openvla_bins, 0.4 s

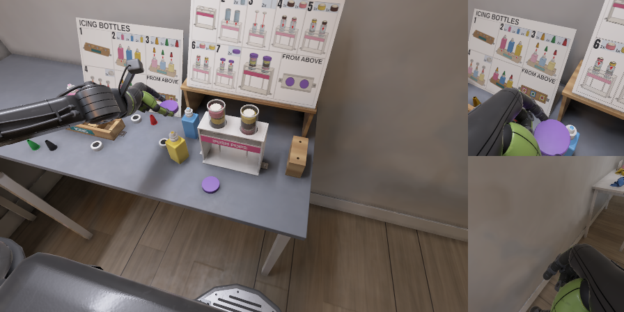R 568 -17 447, -4 1 100, 100 -4 4, 26, tips 15 18 124, 15 75 126, 6 43 74, -10 40 66, -21 39 59. L -197 -145 653, 57 21 79, 48 70 -53, 32, tips 15 -14 124, 14 -77 126, 6 -45 63, -10 -43 56, -22 -42 51. Base. Head 15 52. Camera 1393, 0 -61 -79

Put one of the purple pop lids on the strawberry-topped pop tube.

128 128 128 128 128 128 69 128 128 128 128 128 128 128 128 128 128 128 128 128 128 128 182 110 85 128 146 153 45 128 128 128 128 128 128 128 128 128 128 128 128 128 128 128 128 128 128 128 128
